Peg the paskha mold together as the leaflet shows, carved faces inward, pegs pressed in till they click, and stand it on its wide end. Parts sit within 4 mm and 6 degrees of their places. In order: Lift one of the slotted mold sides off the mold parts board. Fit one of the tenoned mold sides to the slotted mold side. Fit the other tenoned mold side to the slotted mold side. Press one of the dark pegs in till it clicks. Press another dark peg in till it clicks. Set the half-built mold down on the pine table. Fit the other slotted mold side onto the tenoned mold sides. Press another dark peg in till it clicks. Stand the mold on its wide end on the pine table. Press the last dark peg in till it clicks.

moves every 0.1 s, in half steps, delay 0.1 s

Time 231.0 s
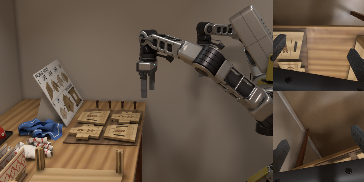C515 R577592662500600500471500404110e639548697 L509594581500600500472500404110e556551528

hold
R500498500 L500498500
R500490500e500490500 L500490500e500490500
R500478500e500478500 L500478500e500478500
R500470500e500468500 L500470500e500468500
R500462500e500462500 L500462500e500462500
R500454500e500458498 L500454500e500458502
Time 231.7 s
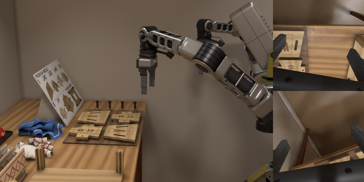C515 R577588662500600500472500404110e639544697 L509590581500600500472500404110e556547528

R500448500e500456496 L500448500e502458504
R500454500e500458498 L500454500e500460502
R500460500e500460500 L500460500e500460500
R500462500e500460500 L500462500e500460500
R500462500e500460500 L500462500e500460500
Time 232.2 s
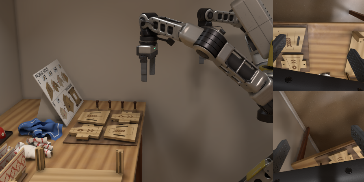C515 R577575662500600500472500404110e639531696 L509576581500600500472500404110e556534529

R500460500e500460500 L500460500e500460500
R500462500e500460502 L500462500e500460498
R500460500e500460502 L500460500e500460500
R500460500e500460500 L500460500e500460500
R500458500e500460500 L500460500e500460500
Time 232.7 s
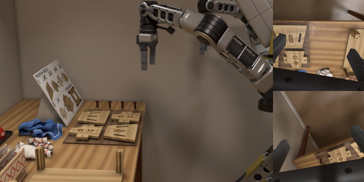C515 R577565662500600500472500404110e639522696 L509566581500600500472500404110e556525529

R500458500e500458500 L500458500e500460500
R500460500e500458500 L500460500e500460500
R500460500e500460500 L500460500e500460500
R500460500e500460500 L500460500e500460500
R500460500e500460500 L500460500e500460500
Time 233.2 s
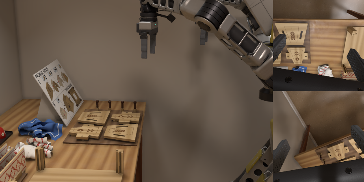C515 R577552662500600500472500404110e639508696 L509554581500600500472500404110e556512529

R500460500e500460500 L500460500e500460500
R500460500e500460500 L500460500e500460500
R500462500e500460500 L500462500e500460500
R500462500e500460500 L500462500e500460500
R500464500e500462502 L500462500e500460498
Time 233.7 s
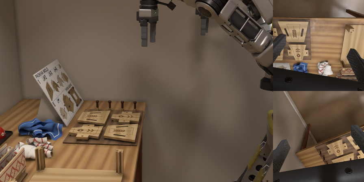C515 R577543662500600500472500404110e639500696 L509544581500600500472500404110e556503529

R500468500e500462504 L500468500e498460496
R500476500e500468504 L500478500e498468496
R500488500e500482502 L500488500e500482498
hold
hold
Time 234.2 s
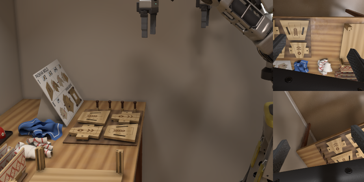C515 R577535662500600500472500404110e639491697 L509537581500600500472500404110e556494528

L500498500
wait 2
B502500502
B510500509
L498500500 B522500520
R494500500 B534501532
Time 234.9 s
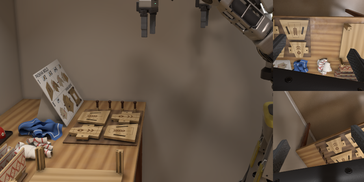C515 R575535662500600500473500404110e636491697 L508536580500600500473500404110e555494527

L492504498 B545502541
B553502549
R496500498 B559503555
B563504559
B565504560
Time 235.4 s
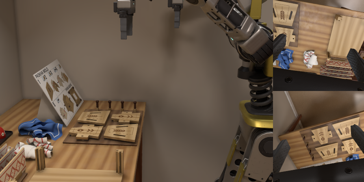C515 R534535654500600500491500400110e582491699 L483537561500600500491500400110e538494516

L500500498 B564503559
B560503556
B554503552
B547502545
B538501535
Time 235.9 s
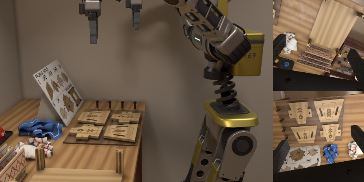C515 R492535637500600500510500401110e537491693 L461537536500600500510500401110e525494505

R504500502 L502498502 B527501525
B514501514
R506498502 L504498502
hold
L502498504
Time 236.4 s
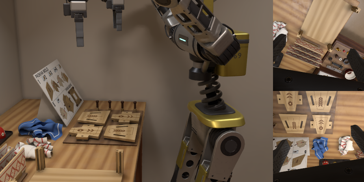C515 R477535627500600500518500402110e516491687 L453537524500600500518500402110e520494499

hold
hold
hold
hold
hold
R493504514500502502491
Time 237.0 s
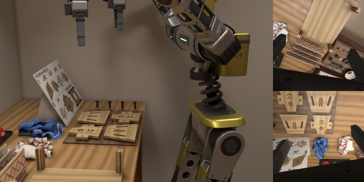C515 R477535628500600500518500402110e517491687 L453537525500600500518500402110e520494499

R486508531500506504482
R477514557498510504500
R468520574498512506491
R465528586500514508500
R469534591500516506492
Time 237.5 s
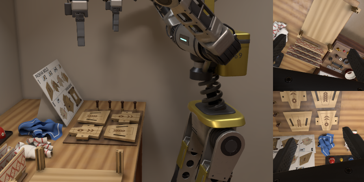C515 R473538639496600499512499401083e519497694 L453537525500600500518500402110e520494499

R475542591500516504500
R479548589500514504491e516572545
R484556585502514502500e514578541
R490564582502514500491
R494572576502512498500
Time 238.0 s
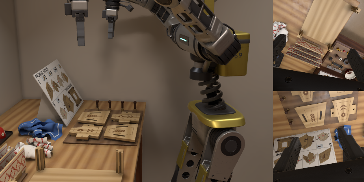C515 R466552665493600499497499400057e525520709 L453537525500600500518500402110e520494499

R498578568500510496491
R503584560500510494500
R507590552500508492491
R512594541503506490500
R512596531503504490492
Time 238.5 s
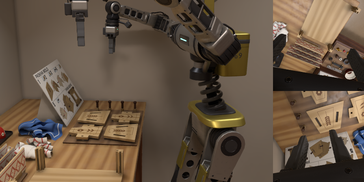C515 R466572681497600499488499401039e529538713 L453537525500600500518500402110e520494499

R515598519501502490500
R516594509499502490500
R510558503
R504520500
R500500500e500514498 L500500500
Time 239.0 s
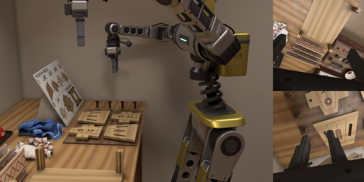C515 R470596685505600499486500401031e533550713 L453537525500600500518500402110e520494499

R502510498500500498494e500516498
R509550490500498494500e498512498
R515584481499494490500
R518592471499494488500e488502497
R518588463499492490500e487538489
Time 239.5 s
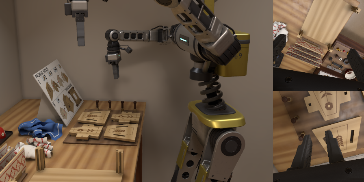C515 R472606683510600499488500401025e532552713 L453537525500600500518500402110e520494499

R517586451497490490500
R517584439497488490500
R516574429496486492500
R516566423498484494500
R514558417498482494500
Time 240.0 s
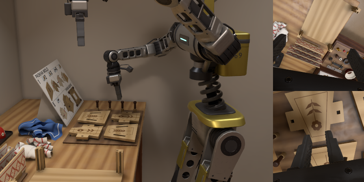C515 R476628669519598498498498400025e527570706 L453537525500600500518500402110e520494499

R513550413496482494500
R510540414496482496500
R508532420498484500500
R507522438498488500500
R504512458498492500500
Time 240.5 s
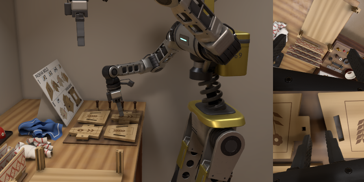C515 R479642644524597500515496401025e520588691 L453537525500600500518500402110e520494499

R501506480
hold
hold
hold
hold
R500506502
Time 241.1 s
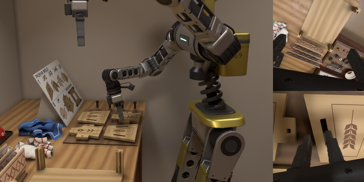C515 R480643640524597500518496402025e519589690 L453537525500600500518500402110e520494499

R502514502
R502524502500498498500
R502532504
R500536504
R500538500
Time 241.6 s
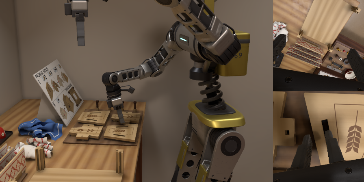C515 R480648641525597500518496402025e520590689 L453537525500600500518500402110e520494499

R500532500
R500524500
R500516500
R500512500
hold
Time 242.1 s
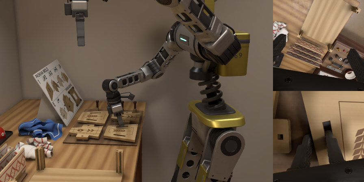C515 R480655641525597500518495402025e521592687 L453537525500600500518500402110e520494499

R500508500500500500475
hold
hold
hold
R502506498
R502500498
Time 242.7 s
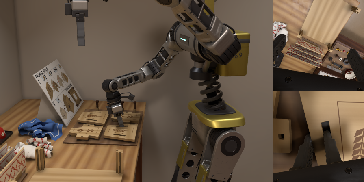C515 R480655641524597501518496402020e521592687 L453537525500600500518500402110e520494499

R502490498
R500474498
R498462500
R498458500
R500460500
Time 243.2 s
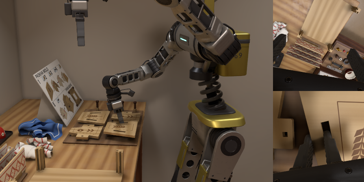C515 R480650641524597501518496402020e520591689 L453537525500600500518500402110e520494499

R500468500
R500478500
R500488500
hold
hold
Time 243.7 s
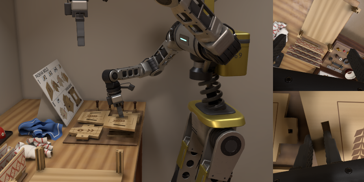C515 R480643641524597501518496402020e519589690 L453537525500600500518500402110e520494499

R500500500498500500500
hold
R500498498 L500500500500500500491
R497490486498498504500 L502504500502504500500
R493478474496494508500 L504508498504508500491
R488460455495488516500 L506512496506510502500
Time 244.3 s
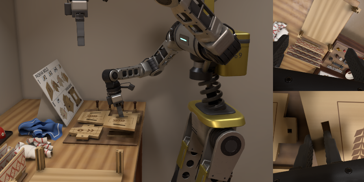C515 R479643640523597500519495402020e519589690 L453537525500600501517501401101e520494499

R483446439495482522500e473500483 L506516496508514502491
R480436427493480524500e457488482 L508520496508518500500
R478432423491480524500e451484479 L508522496510518501491
R478430423491480526500e447482475 L510522497510520503500
R480430421491480526500e446482469 L510520497510520503490
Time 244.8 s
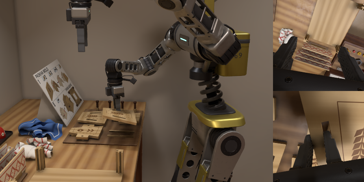C515 R475628624504600497535496406020e510588685 L455541524499600508503508400074e522497493

R480430421491478526500e444476465 L510520497510520501500
R478430421491478526500e444474459 L510520497510518501491
R478432419491478528500e448478453 L510522495510518503500
R480434417491478528500e446468451 L510522495510520503491
R480434417491478528500e451468449 L510522497510520501500
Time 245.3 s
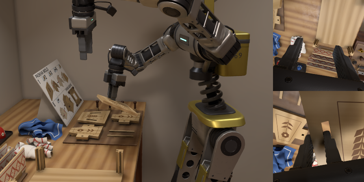C515 R468608600478597487556501417020e492580672 L458548523500598518483518403046e525503484

R478436417489478527500e459476444 L510522497510520501494
R478442415489478525500 L510522495510520503500
R480446415491478528500 L510520495510520503500
R480450415491478528500 L510522495510520501500
R480456417491478528500 L510522497512520501500
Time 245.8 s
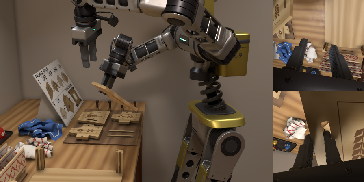C515 R463592577458587473570512430020e483574656 L461554521503596527465526410040e526509479

R480462417491478528500 L512522497512520503500
R482466415491476528500 L512520495510520503500
R482474415491476528500 L512520495510520501500
R482482417491478528500 L510520497510520501500
R484490421491480526500 L510520497510520503500e502510492
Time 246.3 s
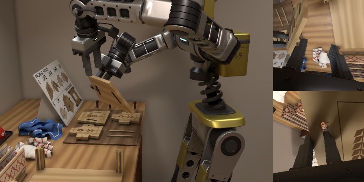C515 R458583556446573458578525443020e480571645 L464559520507593535449533420040e527513475

R486496429491480524500 L510518497508518502500e504510492
R489500445493484518500 L508514496506512500500
R492502464495490512500 L506510498504508500500
R497502484496496506500 L502504498502504500500
R500500496
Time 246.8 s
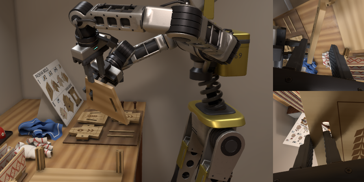C515 R454582539441559445580537454020e480572637 L466563519511591540438538431040e528517473

hold
R500500500500500500500
R500500500
R500498498
R500496498
R502496496502502498500
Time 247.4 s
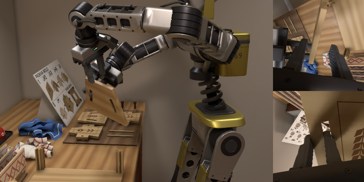C515 R454582538440558445580538454020e480572637 L466563519511591540438538431040e528517473

R502496496
hold
hold
hold
L500506504502502500500
L501516510
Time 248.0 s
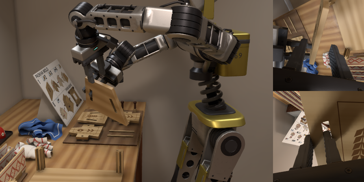C515 R454582537440559446580538453020e480571636 L466564519511591540438538431040e528517473

L503528516
L505538520
L507548524502500500500
L507552524e492514500
L507548522e492510502
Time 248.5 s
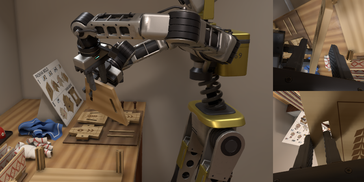C515 R454582537440559446580538453020e480571636 L467572524512590541438539432040e527520473

L505540518500502500500
L503526512
L502516506
hold
hold
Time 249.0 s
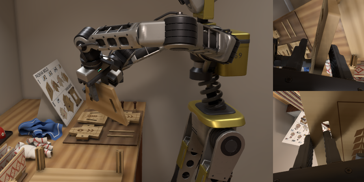C515 R454582537440559446580538453020e480571636 L468581528512590541437539433040e525523473

L500500500500500500460
hold
hold
hold
hold
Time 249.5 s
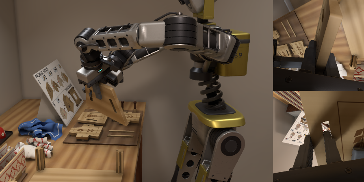C515 R454582537440559446580538453020e480571636 L468582528512590541437539433011e525523473

hold
R500500500500500500510
R500500500500500500504
R504500500 L500498502
R506498502
R509494511
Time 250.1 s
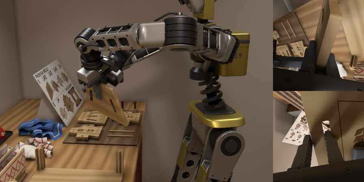C515 R455581538440559446580538453024e480571636 L468582528513590541437539433011e525523473

R515490521
R518488531498500502504e497496526
R518486539496502502500
R510492547490504503508
R493502554482506507500
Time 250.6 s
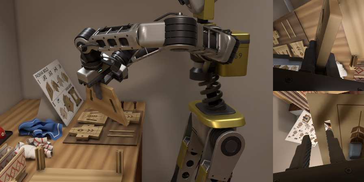C515 R459578545439557445579538452034e480571641 L468582528512590541437539433011e525523473

R477512563475508513505
R464518570473506515500
R460524576473504517505
R462528582475500519500e562518615
R466530584479494519506e566502614
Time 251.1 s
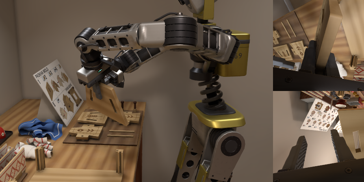C515 R451583564430535437572534439044e489580665 L468582528512590541437539433011e525523473

R467534586485490517500
R469540587493486514505
R474544585497482510500
R478548583502480506506
R482554581508478502500
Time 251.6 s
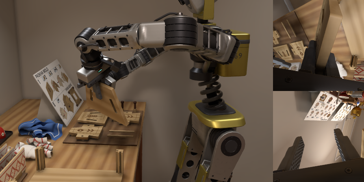C515 R442595590437521425575539447061e509575695 L468582528512590541437539433011e525523473

R484556581512478499505
R488560581514478493500
R490562580517478489500
R490564580519480485500
R492566580521482479500
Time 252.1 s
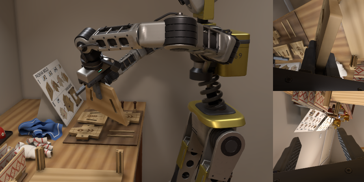C515 R439611612455536418587539469066e510561702 L468582528512590541437539433011e525523473

R496566580523484477500e484466499
R498564576525486475503
R500564572523488473500
R500560568523490473500
R503558566523492473500
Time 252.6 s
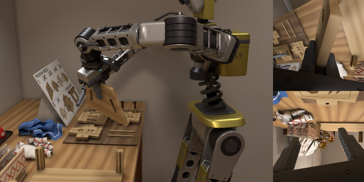C515 R438627630474558423596524486069e506555701 L468582528512590541437539433011e525523473

R503552562521494473500
R503548558519496473500
R502540548517498479500
R502530534513498485500
R503518520509498490500
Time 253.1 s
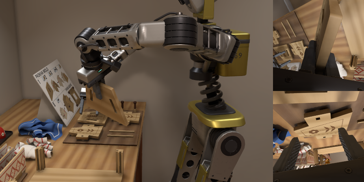C515 R439640646494576435600502493069e499556695 L468582528512590541437539433011e525523473

hold
hold
hold
R500506496
R498514492
R499524486
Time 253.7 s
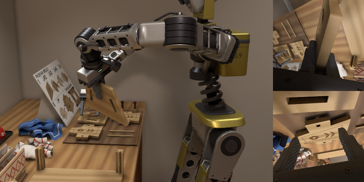C515 R439642647495577436600500493069e498556695 L468582528512590541437539433011e525523473

R499530482500502500500
R499534482
R499536482
R499530484
R499524488
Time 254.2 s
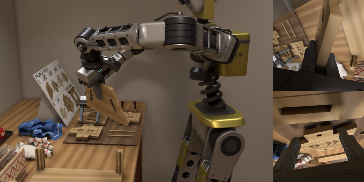C515 R439651642495577436600500493069e495563689 L468582528512590541437539433011e525523473

R500516492
R500508496
R500504498
hold
hold
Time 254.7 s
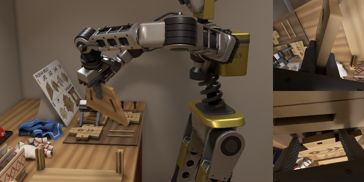C515 R439654641495577436600500493069e495564688 L468582528512590541437539433011e525523473

R500500500500500500460
R500500500500500500460
R500500500500500500460
R500500500500500500490
R500498500500500500490
R500492500500500500490
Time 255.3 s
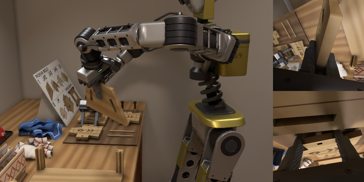C515 R439654641495577436600500493055e495564688 L468582528512590541437539433011e525523473

R500484500
R500472500
R500462500500500500500
R500458500
R500460500
